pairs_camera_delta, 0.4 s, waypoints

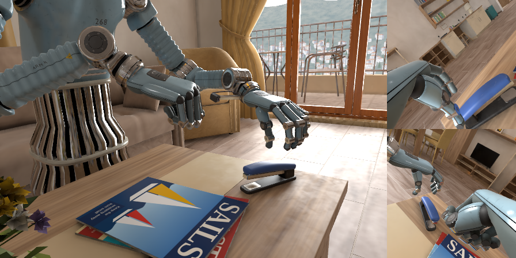R -4 1 572, 11 89 45, 96 1 -27, 0, tips 42 106 92, 18 65 71, 5 62 68, -10 58 62, -22 58 57. L 208 33 651, 16 99 5, -41 2 91, 55, tips 16 -52 128, 25 -124 127, 6 -124 127, -11 -125 122, -28 -128 106. Camera 747, -6 -96 -27

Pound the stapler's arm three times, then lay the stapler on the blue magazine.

R: position x=+1 y=+0 z=+1 rotation rx=+0.1 ry=+0.1 rz=-0.2 thumb thumb_x=+0 thumb_y=-1 thumb_z=+3 index index_x=-1 index_y=+2 index_z=-4 middle middle_x=+0 middle_y=+0 middle_z=+1 ring ring_x=+0 ring_y=+0 ring_z=+0 little little_x=+0 little_y=+0 little_z=+1 | L: position x=+1 y=+4 z=+0 rotation rx=-0.3 ry=+0.1 rz=-0.1 grip=-2 thumb thumb_x=+0 thumb_y=-1 thumb_z=+0 index index_x=+0 index_y=+0 index_z=+0 middle middle_x=+0 middle_y=-1 middle_z=+0 ring ring_x=+0 ring_y=+0 ring_z=+0 little little_x=+0 little_y=+0 little_z=+0
